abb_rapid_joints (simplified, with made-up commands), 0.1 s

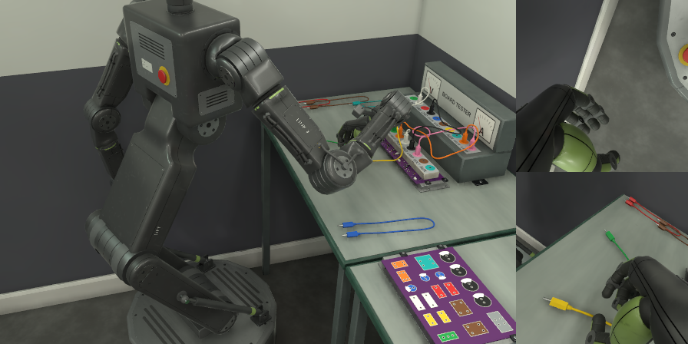R joints 17 42 -12 97 84 -97 -51, 371 -264 856, -26 5 -97, 22 97 -1, 12, tips 18 28 106, 18 66 108, 6 44 74, -10 40 66, -22 39 60. L joints -34 11 -1 44 9 -29 37, -161 304 439, -69 -32 -65, -40 -58 71, 36, tips 15 -21 124, 21 -72 126, 4 -73 125, -12 -73 122, -27 -75 109. Torso joints 445. Base. Camera -649 -1121 1668, 52 65 -55, 77 -63 -1
T_ROB_R: MoveAbsJ [17.4,42.4,-11.6,96.7,84.2,-96.7,-51.2], v10, fine, tool0;
T_ROB_R: g_MoveTo 12.0;
T_ROB_R: Set_thumb [17.8,27.8,106.1];
T_ROB_R: Set_index [17.7,66.1,108.0];
T_ROB_R: Set_middle [6.2,43.5,74.4];
T_ROB_R: Set_ring [-9.9,40.1,66.2];
T_ROB_R: Set_little [-21.6,39.1,59.8];
T_ROB_L: MoveAbsJ [-33.5,10.8,-1.3,44.4,9.4,-29.2,37.4], v10, fine, tool0;
T_ROB_L: g_MoveTo 36.1;
T_ROB_L: Set_thumb [15.3,-21.3,124.5];
T_ROB_L: Set_index [21.0,-72.3,125.6];
T_ROB_L: Set_middle [4.1,-72.5,125.2];
T_ROB_L: Set_ring [-12.4,-73.0,121.7];
T_ROB_L: Set_little [-27.2,-75.4,109.2];
Set_torso [445.4];
Set_base [0.0,0.0,0.0];

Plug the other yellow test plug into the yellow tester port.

T_ROB_R: MoveAbsJ [17.0,41.3,-13.9,95.6,84.2,-97.5,-55.1], v150, fine, tool0;
T_ROB_R: g_MoveTo 12.3;
T_ROB_R: Set_thumb [17.8,27.6,106.2];
T_ROB_R: Set_index [17.6,66.4,107.7];
T_ROB_R: Set_middle [5.9,43.6,75.0];
T_ROB_R: Set_ring [-10.7,40.0,66.0];
T_ROB_R: Set_little [-21.0,39.1,60.2];
T_ROB_L: g_MoveTo 36.6;
T_ROB_L: Set_thumb [15.4,-21.1,124.5];
T_ROB_L: Set_index [21.0,-72.4,125.7];
T_ROB_L: Set_middle [4.1,-73.2,125.2];
T_ROB_L: Set_ring [-12.5,-72.9,121.7];
T_ROB_L: Set_little [-27.2,-76.0,109.5];
